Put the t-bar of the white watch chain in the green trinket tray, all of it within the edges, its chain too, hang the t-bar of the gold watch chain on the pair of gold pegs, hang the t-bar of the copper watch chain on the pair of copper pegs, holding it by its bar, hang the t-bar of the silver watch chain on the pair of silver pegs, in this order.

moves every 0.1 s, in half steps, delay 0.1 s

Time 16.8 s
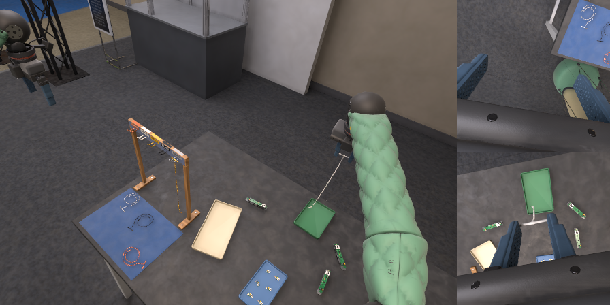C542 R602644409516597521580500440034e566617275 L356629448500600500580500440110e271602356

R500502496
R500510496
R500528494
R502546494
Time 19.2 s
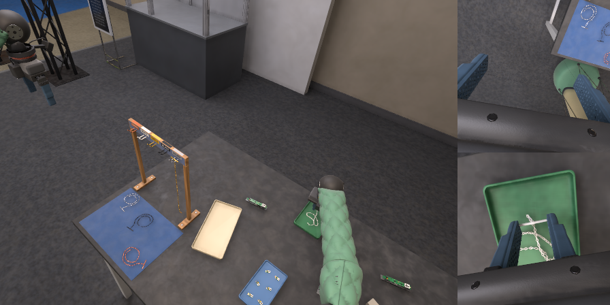C542 R613738422515597521580500440034e563666291 L356629448500600500580500440110e271602356

R502504496
hold
hold
hold
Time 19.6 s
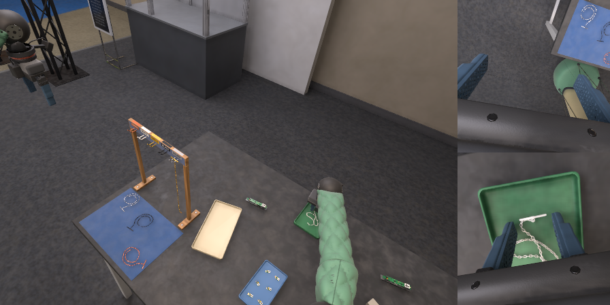C542 R613740422515597521580500440046e563667292 L356629447500600500580500440110e271602356

hold
hold
hold
R497496497
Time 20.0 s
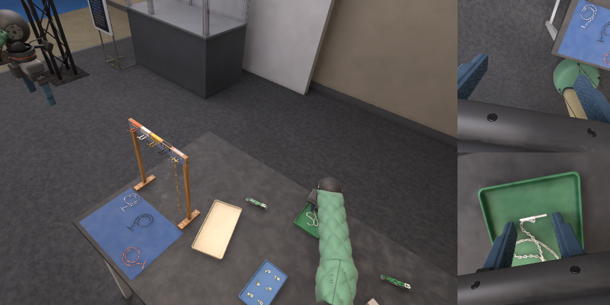C542 R613740422515597521580500440046e562667292 L356629448500600500580500440110e271602356

hold
hold
hold
R500490496 L507498494500500500460
R500480496 L515498489503500499460
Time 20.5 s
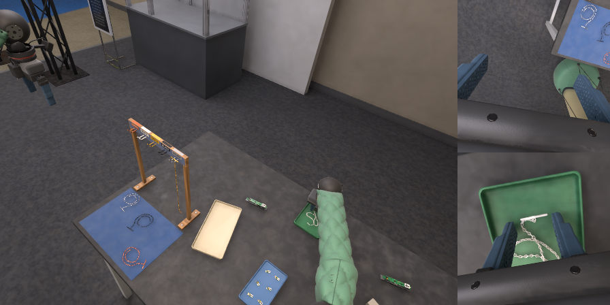C542 R613740422515597521580500440046e563667292 L356629447500600500580500440110e271601356

R500460496 L534500481505500498460
R500438496 L554502472507502494460
R500414496 L577506464507502492476
R498404495 L590508459509502493500
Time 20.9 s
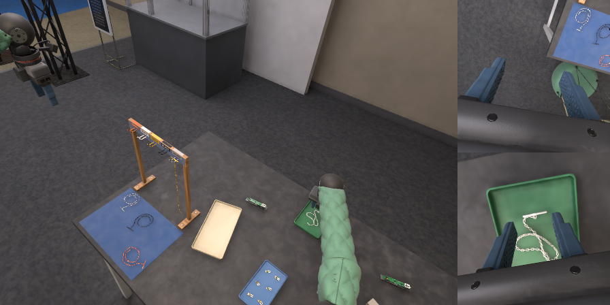C542 R613731422515597521580500440046e564661290 L365630444503600503580500440053e273600356

R500396496 L595510457510500491500
R500396496500500500540 L598508455510502491500
R499402497500500500540 L598510455510502491500
R499412497500500500540 L600510456511502489500
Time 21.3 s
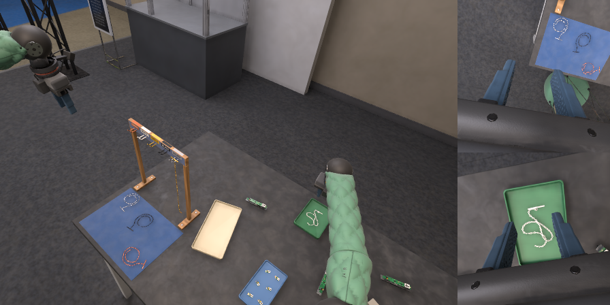C542 R613710422516597521580500440046e564651289 L385633436508599510579500439046e278594357

R499428497500500500540 L600510456511502489500
R498442495500500500528 L600508456510502491500
R498464495 L598510455510502491500
R500478494 L602510455511502489500
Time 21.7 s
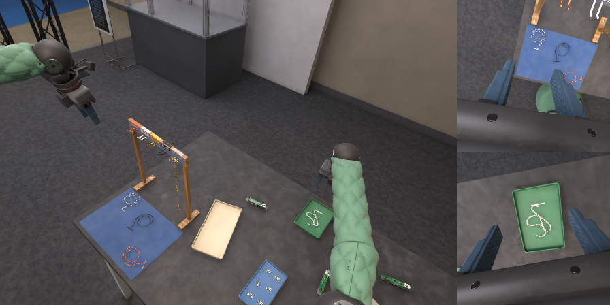C542 R613696422515597521580500440105e563645290 L408636426514597518578500438046e286586359

L600510454511502489500
L602508455511502489500
L598508455510502491500
L598510455510502491500
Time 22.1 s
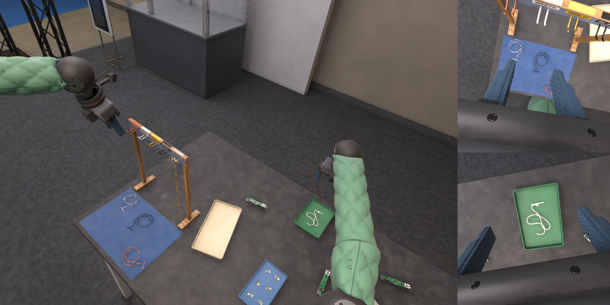C542 R613695422515597521580500440105e563645290 L429639418520595525578500437046e298577360

L600510456511502489500
L600508456511502489500e588464518
L595508458510502491500e580490537
R499496497 L587508462510500491500e572512551
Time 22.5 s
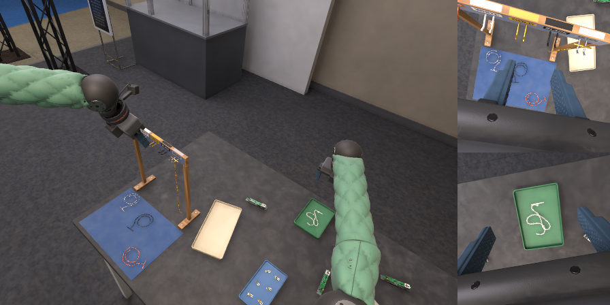C542 R613695422515597521580500440105e563645290 L447641411526591531577500436046e312570362

L568508471507500492500e560522550
Re478508528 L553504476507502494500e552512536
L533498483e539508527
L519496486e529512525
